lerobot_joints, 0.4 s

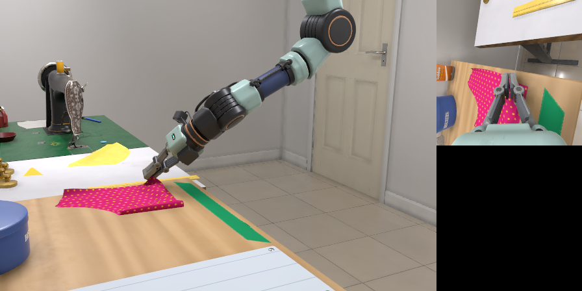R joints 37 -27 91 -53 -34 124, 156 -247 30, 21 -72 -66, -76 31 -58, 1. Torso joints 467. Base. Camera 1035 395 357, -86 -46 -24, -47 88 0
{"j1.pos": 36.9, "j2.pos": -26.5, "j3.pos": 91.1, "j4.pos": -52.6, "j5.pos": -34.2, "j6.pos": 123.8, "grip.pos": 1, "t1.pos": 467.4, "forward.pos": 0.0, "left.pos": 0.0, "turn_left.pos": 0.0}

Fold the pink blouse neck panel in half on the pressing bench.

{"j1.pos": 37.8, "j2.pos": -27.1, "j3.pos": 90.7, "j4.pos": -53.4, "j5.pos": -33.1, "j6.pos": 124.3, "grip.pos": 0, "t1.pos": 467.5, "forward.pos": 0.0, "left.pos": 0.1, "turn_left.pos": 0.0}
